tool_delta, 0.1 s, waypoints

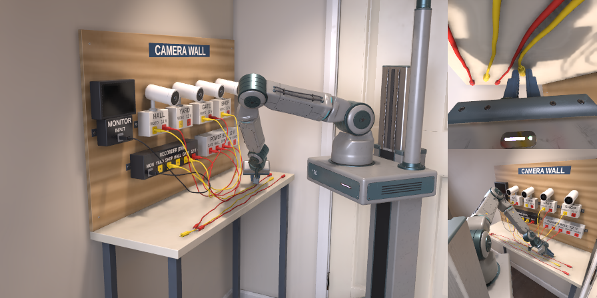R 135 524 2023, -1 67 75, -100 0 -1, 11. Base. Camera 542, 0 19 98, 100 0 0

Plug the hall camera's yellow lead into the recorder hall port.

R500500500500500500489 B500500500
